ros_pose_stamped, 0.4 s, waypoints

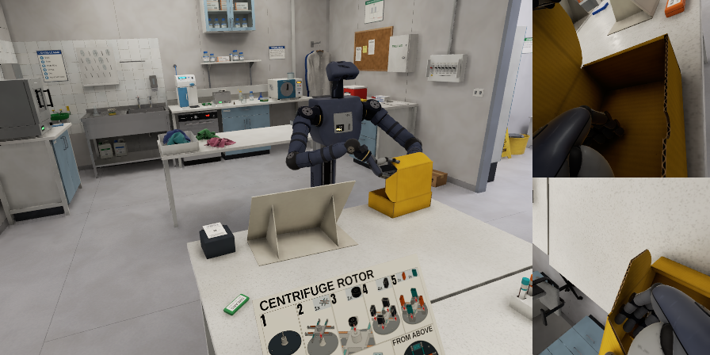R 635 -44 236, 37 93 -1, 32 -13 -94, 34, tips 15 22 124, 21 72 125, 4 70 125, -13 68 122, -28 70 110. L 565 60 16, -4 -5 -100, -64 77 -1, 81, tips 14 2 125, 21 -91 126, 3 -98 124, -13 -96 121, -28 -96 107. Base. Camera 1777 -1068 726, -89 31 -34, 34 94 -5
right_pose: {position: {x: 0.6346, y: -0.0437, z: 0.2361}, orientation: {x: -0.709, y: 0.011, z: -0.252, w: 0.658}}
right_gripper: {position: 0.0335}
right_thumb: {thumb_x: 0.0151, thumb_y: 0.0224, thumb_z: 0.1244}
right_index: {index_x: 0.0205, index_y: 0.0721, index_z: 0.1252}
right_middle: {middle_x: 0.0037, middle_y: 0.0698, middle_z: 0.1249}
right_ring: {ring_x: -0.0127, ring_y: 0.0684, ring_z: 0.1219}
right_little: {little_x: -0.0277, little_y: 0.0700, little_z: 0.1097}
left_pose: {position: {x: 0.5647, y: 0.0602, z: 0.0165}, orientation: {x: 0.340, y: -0.940, z: 0.015, w: 0.026}}
left_gripper: {position: 0.0812}
left_thumb: {thumb_x: 0.0141, thumb_y: 0.0019, thumb_z: 0.1246}
left_index: {index_x: 0.0209, index_y: -0.0910, index_z: 0.1259}
left_middle: {middle_x: 0.0026, middle_y: -0.0976, middle_z: 0.1240}
left_ring: {ring_x: -0.0129, ring_y: -0.0962, ring_z: 0.1212}
left_little: {little_x: -0.0275, little_y: -0.0955, little_z: 0.1068}
base: {forward: 0.0000, left: 0.0000, turn_left: 0.000}

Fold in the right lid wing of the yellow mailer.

right_pose: {position: {x: 0.6336, y: -0.0438, z: 0.2285}, orientation: {x: -0.700, y: -0.097, z: -0.354, w: 0.613}}
right_gripper: {position: 0.0274}
right_thumb: {thumb_x: 0.0153, thumb_y: 0.0265, thumb_z: 0.1230}
right_index: {index_x: 0.0214, index_y: 0.0703, index_z: 0.1249}
right_middle: {middle_x: 0.0037, middle_y: 0.0691, middle_z: 0.1246}
right_ring: {ring_x: -0.0127, ring_y: 0.0667, ring_z: 0.1218}
right_little: {little_x: -0.0276, little_y: 0.0688, little_z: 0.1097}
left_pose: {position: {x: 0.5618, y: 0.0608, z: 0.0033}, orientation: {x: 0.338, y: -0.940, z: 0.011, w: 0.035}}
left_gripper: {position: 0.0681}
left_thumb: {thumb_x: 0.0151, thumb_y: -0.0010, thumb_z: 0.1254}
left_index: {index_x: 0.0209, index_y: -0.0945, index_z: 0.1259}
left_middle: {middle_x: 0.0039, middle_y: -0.0940, middle_z: 0.1252}
left_ring: {ring_x: -0.0128, ring_y: -0.0962, ring_z: 0.1212}
left_little: {little_x: -0.0278, little_y: -0.0969, little_z: 0.1061}
base: {forward: 0.0000, left: 0.0000, turn_left: -0.001}
